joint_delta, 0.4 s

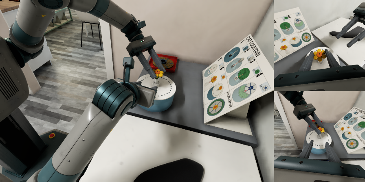R joints 73 6 -45 84 81 -73 163, 676 183 173, 11 85 -52, 99 -13 0, 54. L joints 133 -16 130 113 108 78 -122, 695 308 159, 69 -40 -61, -49 -87 0, 51. Torso joints 551. Base. Camera 763 -252 552, -21 71 -67, 95 30 3

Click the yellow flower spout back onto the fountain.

L480502508507522500478490 B500500500
